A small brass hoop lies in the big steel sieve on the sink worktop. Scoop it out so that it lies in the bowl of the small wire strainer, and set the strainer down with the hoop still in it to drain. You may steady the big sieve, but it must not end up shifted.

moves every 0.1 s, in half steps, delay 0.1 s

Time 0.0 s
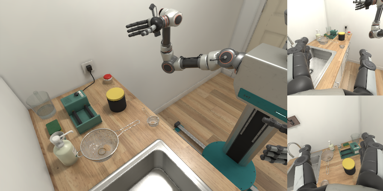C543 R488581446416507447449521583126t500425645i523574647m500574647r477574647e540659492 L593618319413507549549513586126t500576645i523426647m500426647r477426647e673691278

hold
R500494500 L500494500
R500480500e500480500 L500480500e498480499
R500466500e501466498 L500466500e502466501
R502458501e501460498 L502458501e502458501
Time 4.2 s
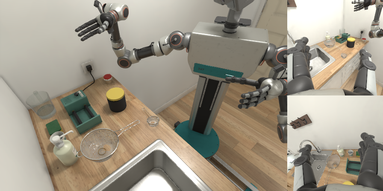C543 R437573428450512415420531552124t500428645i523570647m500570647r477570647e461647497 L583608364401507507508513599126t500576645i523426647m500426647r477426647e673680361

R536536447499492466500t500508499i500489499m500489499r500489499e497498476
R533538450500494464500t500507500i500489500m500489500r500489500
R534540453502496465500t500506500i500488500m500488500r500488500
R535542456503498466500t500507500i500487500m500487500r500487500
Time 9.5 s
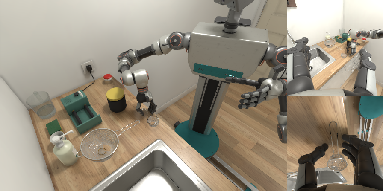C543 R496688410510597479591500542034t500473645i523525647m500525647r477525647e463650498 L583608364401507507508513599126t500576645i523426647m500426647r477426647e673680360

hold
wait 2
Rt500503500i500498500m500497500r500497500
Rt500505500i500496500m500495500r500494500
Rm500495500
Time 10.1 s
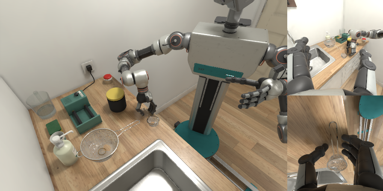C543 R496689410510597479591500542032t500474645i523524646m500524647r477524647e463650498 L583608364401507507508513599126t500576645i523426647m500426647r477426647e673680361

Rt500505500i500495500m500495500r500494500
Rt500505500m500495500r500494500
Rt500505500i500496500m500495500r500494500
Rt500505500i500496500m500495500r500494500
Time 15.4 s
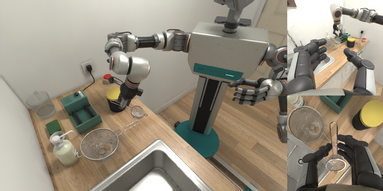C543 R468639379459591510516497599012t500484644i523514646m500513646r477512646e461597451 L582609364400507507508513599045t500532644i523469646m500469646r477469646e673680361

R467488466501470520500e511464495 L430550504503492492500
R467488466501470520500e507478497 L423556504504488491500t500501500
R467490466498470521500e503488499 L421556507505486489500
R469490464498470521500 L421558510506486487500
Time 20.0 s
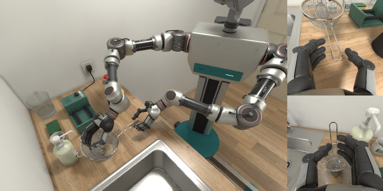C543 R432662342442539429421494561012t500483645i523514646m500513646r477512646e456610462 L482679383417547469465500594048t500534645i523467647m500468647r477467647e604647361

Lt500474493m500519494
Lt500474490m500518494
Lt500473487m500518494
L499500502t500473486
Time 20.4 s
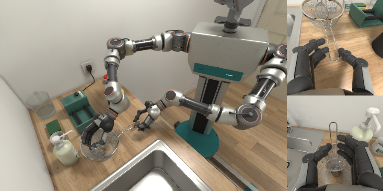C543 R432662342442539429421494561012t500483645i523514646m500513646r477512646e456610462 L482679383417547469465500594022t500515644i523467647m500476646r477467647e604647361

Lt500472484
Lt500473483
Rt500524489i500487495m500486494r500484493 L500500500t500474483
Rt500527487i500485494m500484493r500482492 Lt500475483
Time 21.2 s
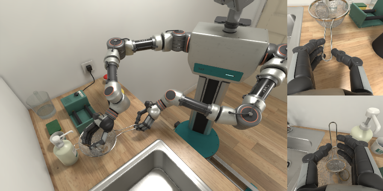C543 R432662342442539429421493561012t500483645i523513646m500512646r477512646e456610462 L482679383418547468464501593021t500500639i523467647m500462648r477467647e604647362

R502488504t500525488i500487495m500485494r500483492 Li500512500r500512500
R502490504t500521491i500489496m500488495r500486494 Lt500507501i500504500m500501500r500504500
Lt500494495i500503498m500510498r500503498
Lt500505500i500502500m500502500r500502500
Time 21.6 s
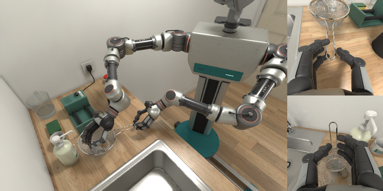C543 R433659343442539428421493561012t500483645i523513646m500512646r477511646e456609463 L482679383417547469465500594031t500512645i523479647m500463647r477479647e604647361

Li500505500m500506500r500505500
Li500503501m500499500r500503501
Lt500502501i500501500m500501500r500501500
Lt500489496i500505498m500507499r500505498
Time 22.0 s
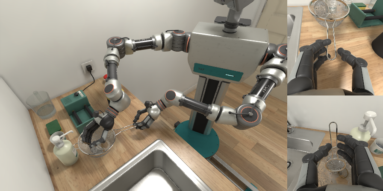C543 R433659343442539429421494561012t500482645i523513646m500512646r477511646e456609463 L482679383417547469465500594029t500516644i523482647m500469647r477482647e604647361

Lt500479490i500510496m500513498r500510496
Lt500476487i500512495m500515496r500512495
Lt500481490i500509497m500514497r500509497
Lt500488495i500503499m500516496r500503499
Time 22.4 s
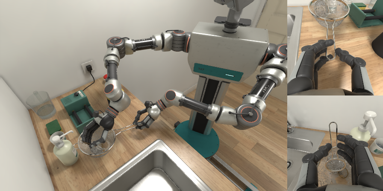C543 R433659343442539429421494561012t500482645i523513646m500512646r477511646e456609463 L482679383417547469465500594020t500507641i523490643m500469647r477490643e604647361

Lt500494498i500499501m500509498r500500501
Lt500498500i500495502m500507499r500498501
Lt500500501i500495503m500505499r500497502
Lt500502502i500495503m500504500r500497502
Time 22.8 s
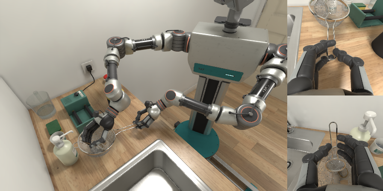C543 R433659343442539429421494561012t500482645i523513646m500512646r477511646e456609463 L482679383417547469465500594013t500503640i523492643m500472646r477491644e604647361

Lt500503502i500496502m500503500r500497502
Lt500510505i500485505m500496502r500486505
Lt500529509i500455505m500484503r500458506
Lt500554508i500429495m500464503r500432496
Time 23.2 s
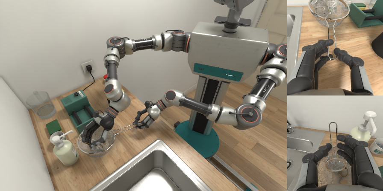C543 R433659343442539429421494561012t500482645i523513646m500512646r477511646e456609463 L482679383417547469465500594015t500506643i523485646m500473647r477486647e604647361

Lt500560501i500426482m500461500r500431487
Lt500548496i500449479r500452483
Lt500530493m500482496
Li500489491r500487491
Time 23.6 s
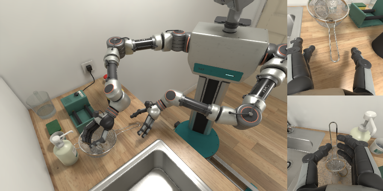C543 R433659343442539429421494561012t500482645i523513646m500512646r477511646e456609463 L482679383417547469465500594108t500560650i523409638m500435649r477414641e604647361

Lt500508497r500490492
Lr500492494
Lr500495496
hold
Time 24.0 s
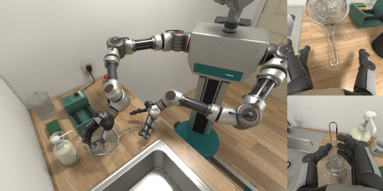C543 R433659343442539429421494561012t500482645i523513646m500512646r477511646e456609463 L482679383417547469465500594126t500575646i523398630m500427647r477400631e604647361

hold
hold
hold
Lt500499500
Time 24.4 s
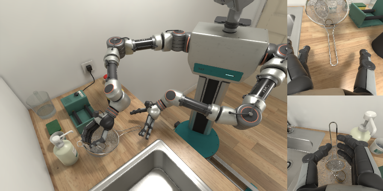C543 R433659343442539429421494561012t500482645i523513646m500512646r477511646e456609463 L482679383417547469465500594126t500576645i523398629m500426647r477397629e604647361

hold
hold
hold
hold
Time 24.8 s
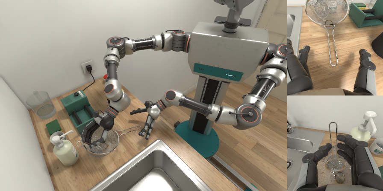C543 R433659343442539429421494561012t500482645i523513646m500512646r477511646e456609463 L482679383417547469465500594126t500575645i523398629m500426647r477397629e604647361

R491498503500504500500 L497500501498502499500t500495500m500505500
R482496509500506500500 L496500499497506498500t500489500m500511500
R479502510500506500500e501492503 L496500499495506497500t500488500m500511500
R477506509e501496503 L496500499495506497500t500490499m500511499e496484495
R483508503 L494500498495508497500t500492499m500511499
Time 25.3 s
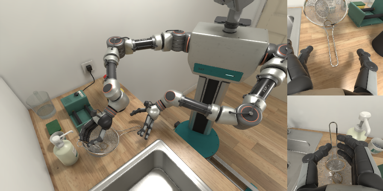C543 R429659344439539431423494564012t500482645i523513646m500512646r477511646e456609464 L481679383417548470468503595113t500566646i523398629m500436647r477397629e604646361

R489510502 L494500498495508497500t500494500m500511500
R494512498 L497500501497504498500t500494500m500512500
R497510498 Lt500494500m500513500
R499506497 L500500500t500492500m500512500
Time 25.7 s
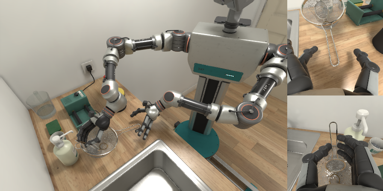C543 R427661345439539431423494564012t500482645i523513646m500512646r477511646e456609464 L480679383417548473472507596093t500559645i523398629m500448647r477397629e603643360

R500504500 Lt500492500m500512500
Lt500491500m500512500
Lt500491500m500505500
Lt500491500m500505500
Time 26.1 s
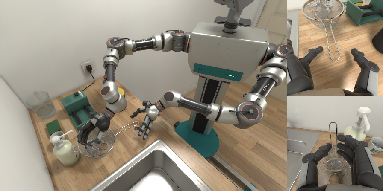C543 R426662345439539431423494564012t500482645i523513646m500512646r477511646e456610463 L480679383417548473472507596071t500551645i523398629m500463647r477397629e603643360

Lt500491500
Lt500491500
Lt500490500
Lt500493499i500501501m500514497r500501501
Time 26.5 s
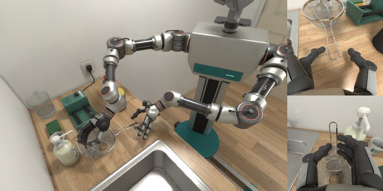C543 R426662345439539431423494564012t500482645i523513646m500512646r477511646e456610463 L480679383417548473472507596057t500542645i523398629m500467647r477397629e603643360

Lt500499500i500499500m500501500r500500499
Lt500495499m500502500
L501498496t500491500m500502501
L503496492t500488500m500510501r500498498
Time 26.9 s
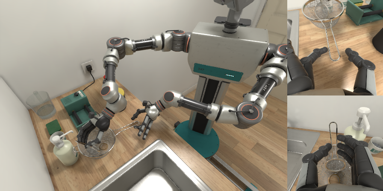C543 R426662345439539431423494564012t500482645i523513646m500512646r477511646e456610463 L480679383417548473472507596047t500536645i523397629m500472646r477399631e603643360

L503498492t500488500
Lt500490500m500505500
Lt500495500m500503500
Lt500497499m500507498
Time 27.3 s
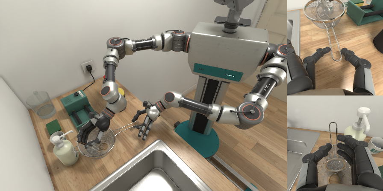C543 R426662345439539431423494564012t500482645i523513646m500512646r477511646e456610463 L481679382417548473472507596026t500524645i523397629m500480647r477401632e604643360

Lt500492497i500504504m500517494r500500499
Lt500487495i500506505m500525490r500503503
Lt500486494i500506505m500523490r500506505
Lt500485495i500506505r500506504
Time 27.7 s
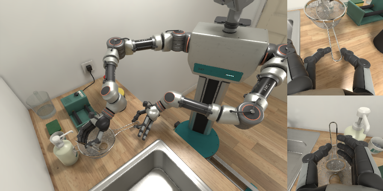C543 R426662345439539431423494564012t500482645i523513646m500512646r477511646e456610463 L481679382417548473472507596022t500523645i523400631m500483646r477403634e604643360

Li500506505m500521491r500506504
Li500506505
Li500506504r500506504
Li500504503r500507504
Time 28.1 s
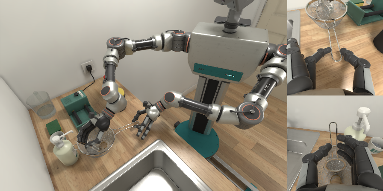C543 R426662345439539431423494564012t500482645i523513646m500512646r477511646e456610463 L481679382417548472472507596022t500522645i523407637m500483646r477410639e603643360

hold
R501498498500504500500 L502500501500498500500i500504502
R501498498501508498500 L501500503500496500500t500486495i500501501r500503502
R501498498499512497500 L501500503500494500500r500503502
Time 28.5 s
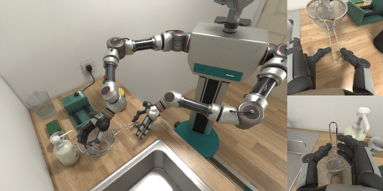C543 R426662345438539432424494565012t500482645i523513646m500512646r477511646e456610463 L481679382417548472472507596021t500522645i523411640m500483646r477416643e603643360

R502496497499518497500 L502498504500492500500i500502501m500520492r500503501
R502496497499520497500 L502498504500490500500i500502501r500501500
R502498497499520497500t500523489i500488495m500487494r500485493 L502500504500490500500
R504500498499520497500t500521490i500489495r500486493 L502502504500490500500i500502501r500502501e491492506
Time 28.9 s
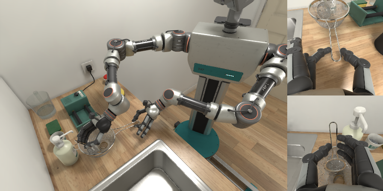C543 R427662344432540439432495573012t500482645i523513646m500512646r477511646e457610458 L481679382419548467466507594021t500522644i523414642m500483646r477420644e602644362

R504500498499520497500 L502500504500490500500e484480506
R504500498498518499500r500486494 L501500503500492500500e488480504
R501502498498514499500 L502500501500494500500t500488496i500503501e491486503
L502500501500496500500m500520492
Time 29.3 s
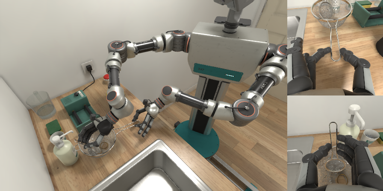C543 R427662344424541449443497582012t500482645i523513646m500512646r477511646e459611452 L481679383421548462460507591021t500521644i523415642m500483646r477421645e599641363

R500500500 Li500503501
Lt500493498i500504502m500513495r500501500
Lt500504503i500480486m500487505r500477484
Lm500484506r500476484
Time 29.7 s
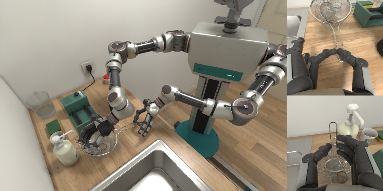C543 R427662344423541451446498584012t500482645i523513646m500512646r477511646e460611451 L482679383422548460458507591000t500513642i523419644m500498641r477422645e599640363

hold
Lt500503501
L502500504500502500500i500497497
L510502521503510502500i500498499
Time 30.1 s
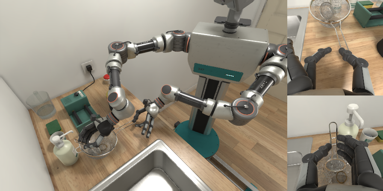C543 R427662344423541451446498584012t500482645i523513646m500512646r477511646e460611451 L482679383422548460458507591018t500519645i523399630m500483646r477399630e599640363

L513504531507512504500
L509502518505508503500
hold
hold
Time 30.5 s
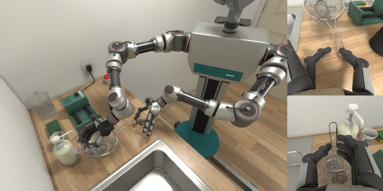C543 R427662344423541451446498584012t500482645i523513646m500512646r477511646e460611451 L484679388418547467464503593019t500519645i523397629m500482646r477398630e601642361

R499500494502490501500 L503502517503502502500t500499500m500501500
R498500489502480501500 L507504533505504503500t500495500m500505500e498502503
R493498493503484499500 L498508532503502502500e486492510
R487498498t500525488i500488495m500486494r500485493 L484508523t500495500m500505500e480490515
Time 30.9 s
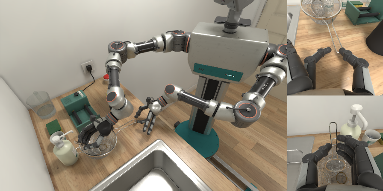C543 R427662342426541446440497580012t500482645i523513646m500512646r477511646e459611453 L484680391417547469466501594018t500519645i523397629m500483647r477398630e601642362

R483502503m500487494 L487504513t500495500m500505500e488494511
R483504508t500522490i500490496m500488495r500487494 Lt500495500m500505500
R487504508501500498500 Lt500495500m500505500
R489504509 Lt500495500m500505500
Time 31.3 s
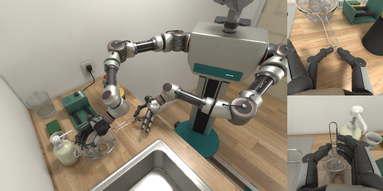C543 R424662343428542445438496578012t500482645i523513646m500512646r477511646e459610454 L482681394417547470466500594006t500513645i523397629m500489647r477398630e598641364

R491504506501500498500 Lt500495500m500505500
R494504501501500498500 Lt500499499m500502499
R498502499501500498500 Lt500495498i500501501m500508497r500501501
Lt500490495i500504504m500516492r500505504
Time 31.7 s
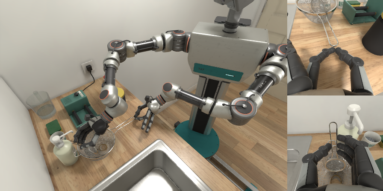C543 R422663344429544445438496578012t500482645i523513646m500512646r477511646e458611455 L482681395417547470466500594000t500509645i523397629m500493647r477398630e598641364

Lt500489496i500508507r500506505
Lt500496499m500505498r500506505
Lt500498499i500507505m500503498r500506505
Li500503502r500507505
